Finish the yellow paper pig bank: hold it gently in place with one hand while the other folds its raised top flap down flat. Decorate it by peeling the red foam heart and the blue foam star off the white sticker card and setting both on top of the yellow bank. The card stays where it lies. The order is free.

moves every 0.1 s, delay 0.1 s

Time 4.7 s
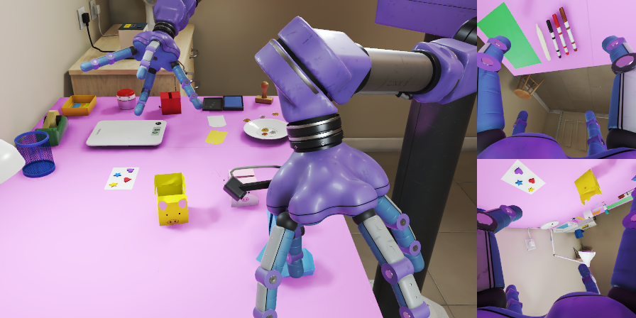C528 R439592511477552418525422443147t500413679i646500658m500580679r354500657 L531592344524590463462544581195t500610679i610500679m500390679r390500679

R500496491495505505500t500508500m500489500 L487500492487511492500
R500497492496505504500t500508500m500489500 L487500491486511492500
R499497493496506504500t500508500m500488500 L487499492486511492500
R499497494496506504500t500508500m500488500 L487498493486511492500
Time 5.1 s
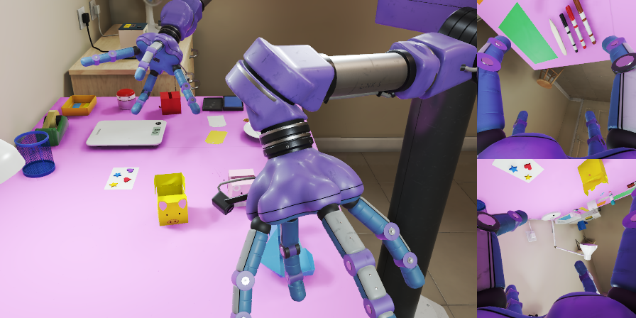C528 R438590507467546417526420446124t500423679i646500658m500567679r354500657 L526592340527578443481562576195t500610679i610500679m500390679r390500679

R499497495497507504500t500508500m500488500 L487496493486511492500
R499498496498507503500t500510500m500487500 L487496493487511492500
R499499497499507503500t500511500m500487500 L486495494487511492500
R499499498499507503500t500512500m500487496 L486495494487511492500
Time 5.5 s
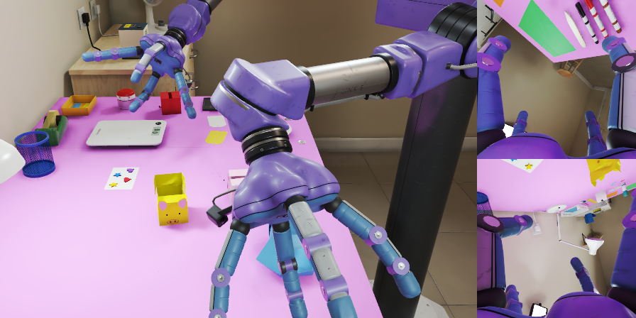C528 R438589506458542419524419446101t500433679i646500658m500554679r354500657 L521590337526564428498575566195t500610679i610500679m500390679r390500679

R499498498499508503500t500512499m500487490 L485495495487511492500
R499499498500508503500t500513500m500488488 L485494496487511492500
R499500498501507502500t500513499m500488488 L484493497487511492500
R500501498502507501500t500512495m500489492 L484493498487511492500
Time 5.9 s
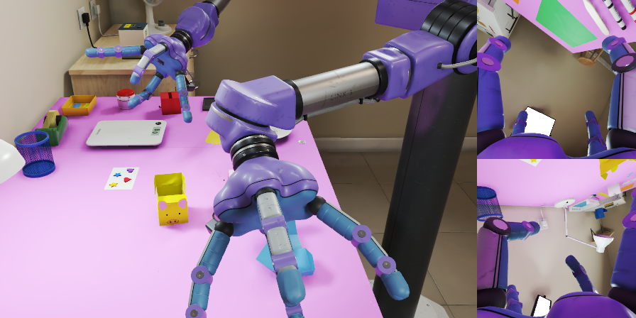C528 R437588505447539425522420443066t500451679i646500658m500536667r354500657 L514586334519544412519586547195t500610679i610500679m500390679r390500679

R500502498503508501500t500512489m500489496 L484493499487512492500
R501503498504508500500t500512486 L484495500488512492500
R501502498504507500500t500511489 L484494501487511492500
R502502497505506500500t500510494 L483493502487511492500
